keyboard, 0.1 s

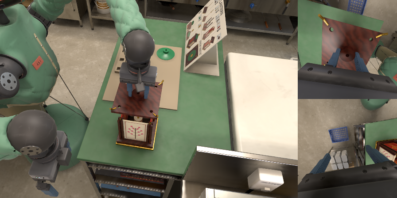R -211 620 224, 0 100 0, 7 0 100, 110. L -10 626 499, 0 100 0, -99 0 15, 43. Base. Camera 896, 3 80 61, 100 -4 0

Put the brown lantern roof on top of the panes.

L> f2 w1 x10
